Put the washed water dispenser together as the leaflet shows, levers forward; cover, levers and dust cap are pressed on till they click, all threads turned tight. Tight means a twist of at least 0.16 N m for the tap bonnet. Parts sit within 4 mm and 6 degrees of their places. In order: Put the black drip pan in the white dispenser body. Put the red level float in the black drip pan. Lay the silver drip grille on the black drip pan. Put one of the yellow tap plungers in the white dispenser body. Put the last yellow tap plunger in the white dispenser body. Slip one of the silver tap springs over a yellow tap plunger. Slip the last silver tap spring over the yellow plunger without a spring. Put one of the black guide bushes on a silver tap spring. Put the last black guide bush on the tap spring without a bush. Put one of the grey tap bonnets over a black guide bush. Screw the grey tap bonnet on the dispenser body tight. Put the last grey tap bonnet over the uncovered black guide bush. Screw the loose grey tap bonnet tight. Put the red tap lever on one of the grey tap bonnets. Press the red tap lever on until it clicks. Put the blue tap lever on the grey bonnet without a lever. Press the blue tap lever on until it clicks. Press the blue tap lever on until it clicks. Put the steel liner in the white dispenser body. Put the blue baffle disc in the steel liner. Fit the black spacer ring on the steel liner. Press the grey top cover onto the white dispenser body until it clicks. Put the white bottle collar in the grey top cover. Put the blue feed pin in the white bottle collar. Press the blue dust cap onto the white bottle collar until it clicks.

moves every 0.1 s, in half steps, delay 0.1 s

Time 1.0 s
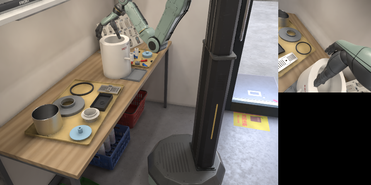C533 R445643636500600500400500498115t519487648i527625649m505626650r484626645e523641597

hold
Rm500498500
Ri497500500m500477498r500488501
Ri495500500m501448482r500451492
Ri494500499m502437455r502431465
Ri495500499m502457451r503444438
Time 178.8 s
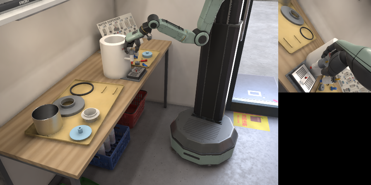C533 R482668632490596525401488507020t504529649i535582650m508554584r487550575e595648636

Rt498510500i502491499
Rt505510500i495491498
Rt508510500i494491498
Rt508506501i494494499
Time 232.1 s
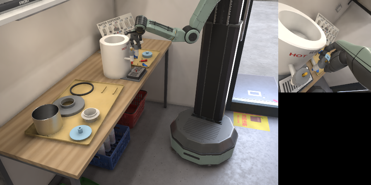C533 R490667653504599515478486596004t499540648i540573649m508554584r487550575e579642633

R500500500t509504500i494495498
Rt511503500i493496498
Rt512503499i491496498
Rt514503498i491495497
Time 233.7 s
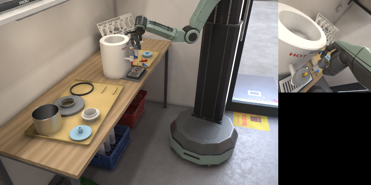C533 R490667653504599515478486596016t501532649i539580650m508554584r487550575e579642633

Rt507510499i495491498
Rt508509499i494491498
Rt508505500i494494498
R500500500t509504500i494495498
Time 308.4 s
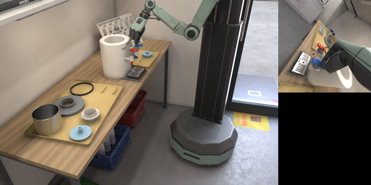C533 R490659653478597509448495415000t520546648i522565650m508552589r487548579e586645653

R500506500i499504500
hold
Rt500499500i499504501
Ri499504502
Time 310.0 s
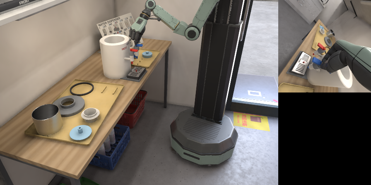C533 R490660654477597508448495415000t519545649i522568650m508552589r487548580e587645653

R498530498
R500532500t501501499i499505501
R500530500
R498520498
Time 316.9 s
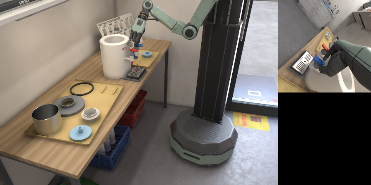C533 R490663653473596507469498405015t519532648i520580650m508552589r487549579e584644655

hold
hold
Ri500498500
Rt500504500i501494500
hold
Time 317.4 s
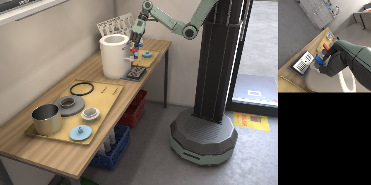C533 R490663653473596507470498405014t519532648i520579650m508552589r487549579e584644655

Ri501494500
R500500500t500503500i501493499
Rt500503500i501493499
Rt500504500i501493499
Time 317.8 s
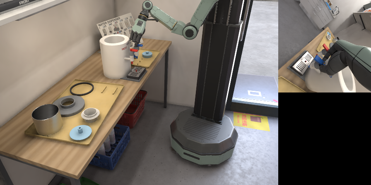C533 R490663653473596506470498405007t519536648i521573651m508552589r487549579e584644655

Rt501505499i501493498
Rt502519494i503479492m500500497r500500497
Rt504532487i506468485m500500496
Rt504535485i507464482m500500496r500500496
R500496502i507463481m500500496r500500497
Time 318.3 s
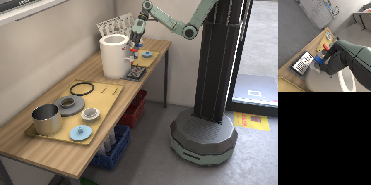C533 R490663653473596506470498404003t519540648i521571650m508552586r487549577e584644655

R500492502m500500496r500500497
Rm500500496r500500497
Rm500500496r500501497
Rm500500496r500501497
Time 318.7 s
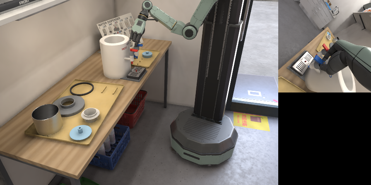C533 R490663653473596506470498405003t520540648i522571650m508552581r487549573e583644655

hold
Rt504533486m500501497r500501497
hold
R502498500
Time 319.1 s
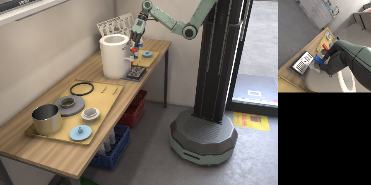C533 R490663653473596506470498405003t520540648i522571650m508553576r487550569e583644655

Ri507462481r500501499
hold
hold
hold
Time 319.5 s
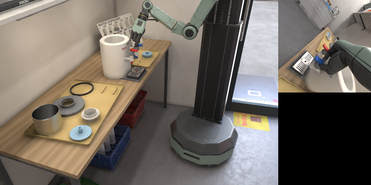C533 R490663653473596506470498405003t519540648i521571650m508553576r487551568e584644655

R500500500
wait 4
R500498500t503519494i504478492
R500494502t500502500i500498500
Rt500499500i500501500
R502496500
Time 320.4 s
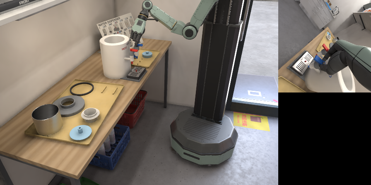C533 R490662653473596506470498405005t519539648i521572651m508553576r487552568e583643655

Rt500500499i500501499
Rt500499500
Rt500496500i499504500
Rt501492500i499508499m500499506r500498505
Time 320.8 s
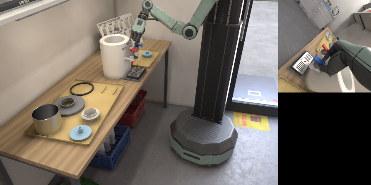C533 R490662653473596507470498405007t519537648i521574650m508553576r487552568e583643655

Rt501495501i499506500m500499505r500497508
Rt501499501i500503500m499499509r500497508
Rr500499506
Rt500501500i500499500m500501505r500500504
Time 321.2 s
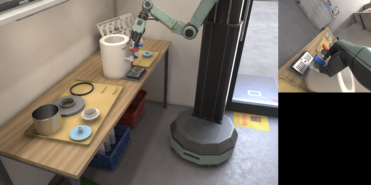C533 R490662653473596507470498405016t519532649i520581650m508552582r487548575e583643655

Rm500500503
Rm500500503
R500498500r500500501
R500492500
R500488500m500501501
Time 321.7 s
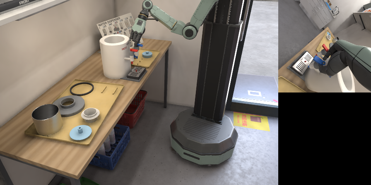C533 R490662653473596507470498405014t520533649i520580650m508552589r487548579e583643655

R500486500
R500486500
R500488500
R500490500
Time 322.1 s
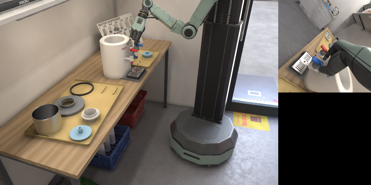C533 R490659653473596507470498405015t520533649i520580650m508553589r487548580e582643655

hold
hold
hold
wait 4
R500508500
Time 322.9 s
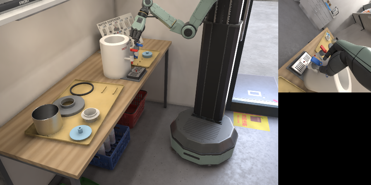C533 R490658653473596507470498405015t520533649i520580650m508553590r487548580e582643655

R500514500
R500516500
R500516500
hold
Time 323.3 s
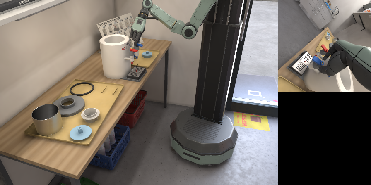C533 R490660653473596507470498405015t520533649i520580650m508553590r487548580e582643655

R502502500
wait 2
Rt500502500i500498500
Rt500505500i500495500
Rt500505500i500495500
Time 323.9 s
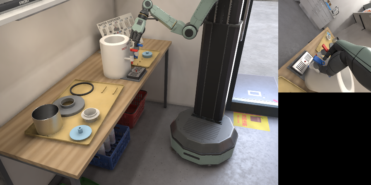C533 R490662653473596507470498405014t520533649i520580650m508553590r487548580e583643655

Rt500505500i501495500
Rt500504500i501495500
Rt500504500i501495500
Rt500501499i500498499
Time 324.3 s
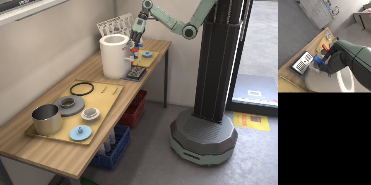C533 R490662653473596507470498405005t520539649i521574650m508553590r487548580e583643655

Rt500505498i500495498m500500498r500500499
Rt501509497i501492497m500499496r500500496
hold
Rm500500496r500500496
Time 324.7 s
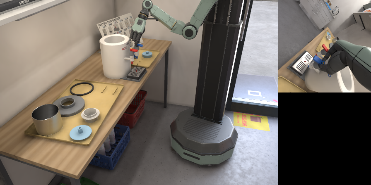C533 R490662653473596507470498405004t520540648i521572650m508553588r487548578e583643655

Rm500500496r500500497
Rm500500496r500500497
Rm500500496r500501497
hold
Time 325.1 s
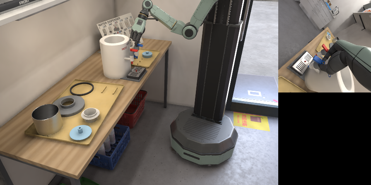C533 R490662653473596507470498405003t520540648i521572650m508552583r487548573e583643655

Rm500500496r500501497
hold
Rm500501497r500501497
hold
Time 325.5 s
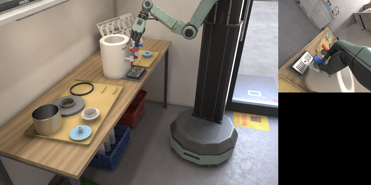C533 R490662653473596507470498405003t520540648i521572650m508553578r487550570e583643655

R500502498
R500504498m500501499r500502499
R500504500
hold
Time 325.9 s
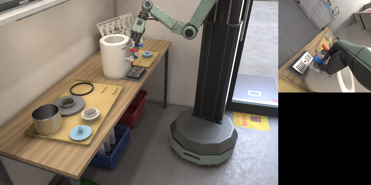C533 R490662653473596507470498405004t520540648i521572650m508554576r487552567e583643655

R502502500
R502502498
hold
hold
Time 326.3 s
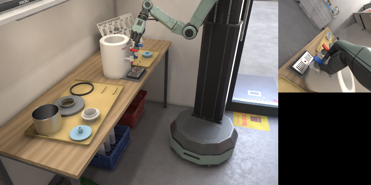C533 R490662653473596507470498405004t519540648i521572650m508554576r487552567e583643655

hold
hold
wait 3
R502500498500508500500
R500500498500518500500
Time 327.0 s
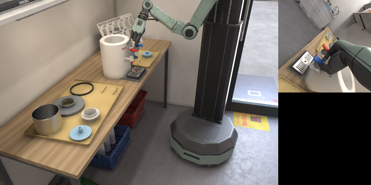C533 R490662653473596507469498405004t519540648i521572650m508554576r487552567e583643655

R500500498500522500500
R502500498500522500500
R502500498500514500500
hold
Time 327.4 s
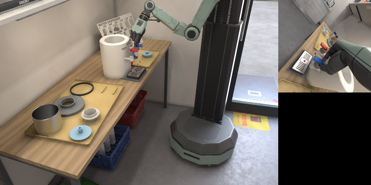C533 R490662653474596510456498410004t519540648i521572650m508554576r487552567e587645653

hold
Rt503508498
hold
hold
hold
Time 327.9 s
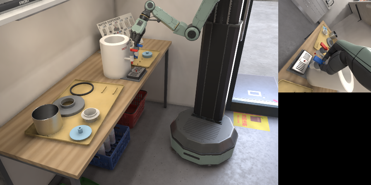C533 R490662653475596511455498411004t519540648i521572650m508554576r487552567e587645653

Rt502504499i501496499
Rt499500500i500499500
Rt500499500i500501500
hold
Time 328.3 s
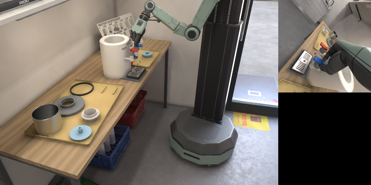C533 R490662653475596511455498411006t518539648i521573650m508554576r487552567e587645653

R500500500t501499500i500501500
Ri500501500
Rt501496500i499504500
R500500500
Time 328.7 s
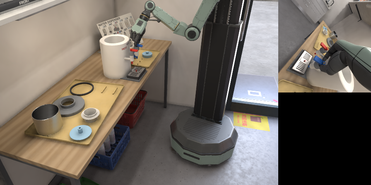C533 R490663653475596511455498411008t518537648i521574650m508554576r487552567e587645653

Rm500500502r500499503
Ri500502500m500498508r500498506
Rm500499505r500499506
R500498500m500499508r500499506
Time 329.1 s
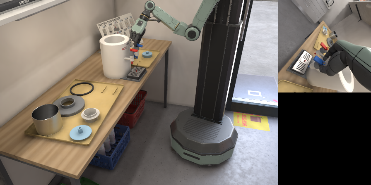C533 R490663653475596511455498411013t519534648i521579650m508553581r487550572e587645653

R500492500m500500506r500499506
R500486500m500500506r500498505
R500484500
R500484500m499500502
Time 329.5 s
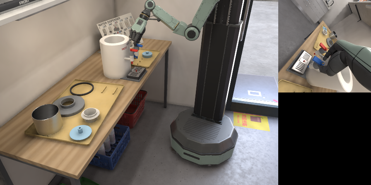C533 R490661653475596511455498411013t519534648i521579650m508552588r487549579e587645653

R500488500
R500494500m500500501
hold
hold
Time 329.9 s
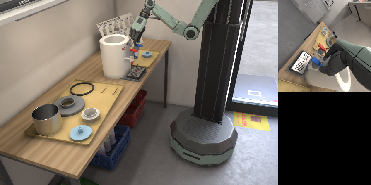C533 R490658653475596511455498411013t519534648i521579650m508552590r487548579e585644653

Rt501501500i500499500
Rt500504500i500496500
Rt500504500
Rt500504500i500495500
Rt500503500i500495500
Rt500503500i500495500
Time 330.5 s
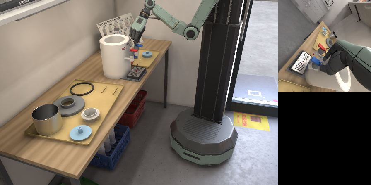C533 R490658653475596511455498411007t519538648i521575650m508552590r487548579e585644653

Rt500503500i501495500
Rt500504500
Rt500504500
Rt500503499i500496499
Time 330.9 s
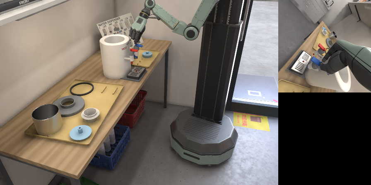C533 R490658653475596511455498411000t520542648i522569650m508552590r487548579e585644653

Rt501512496i502486495m500500497r500500498
Rt500499500i500501500m499500500r500500501
Rt501506499i501496499m500500499r500500499
R500502500t500499501i500501501m500500496r500500496
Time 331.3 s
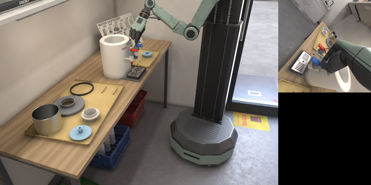C533 R490658653475596511455498411000t520547647i522563649m508552588r487548578e585644653

R500504500t501507498i501492498m500500496r500500496
R500506500t499498501i499503501m500500503r500500503
R500506500t500497501i499505501
R502506500
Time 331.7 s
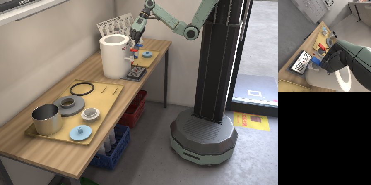C533 R490659653475596511455498411000t520547648i522563649m508552586r487548577e586645653

R502506500
Ri499504501
hold
Rt500498501i499504501
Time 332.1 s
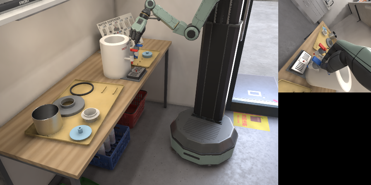C533 R490660653474596511455498411000t519546648i522566650m508553590r487548580e586645653

hold
Ri499504501
Ri499504501
hold
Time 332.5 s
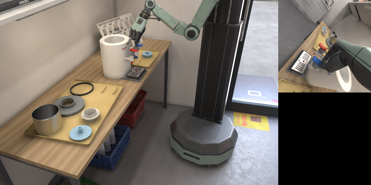C533 R490660653474596511455498411000t519545649i522567650m508553590r487548580e586645653

hold
R500508500
R500512500t501499500
R498514500
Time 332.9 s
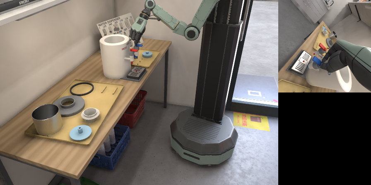C533 R490660653474596511455498411000t519544649i521570651m508553590r487548580e586645653

R498518500i500499500
R498526500t502500500
R498530500
R498526498t503504499i501495499
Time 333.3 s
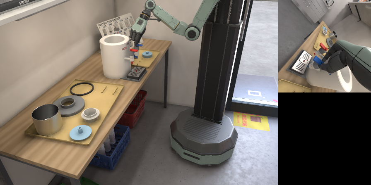C533 R491661653474596511455498411003t518541649i521573651m508553590r487548580e587645653

Rt503506499i501494499
R500502500t503507499i501494499
R500492500t503508498i501493498
R498486500t503509498i501492498
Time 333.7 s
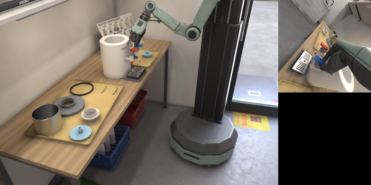C533 R490663653474596511455498411004t519539650i521572652m508553590r487548580e588645653

R500482500t502510497i501491497
R502488500t502511497
Rt502512497i502490497
Rt501512497i502489497
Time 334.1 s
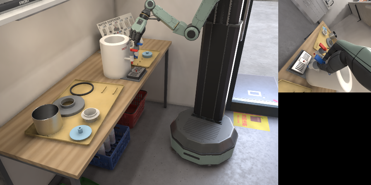C533 R490660653475596511455498411003t520540650i521572651m508553590r487548580e586645653

R498500500t501513497i502488497
Rt501514496i502487496
Rt501514496i502486496
Rt501515496i502485495
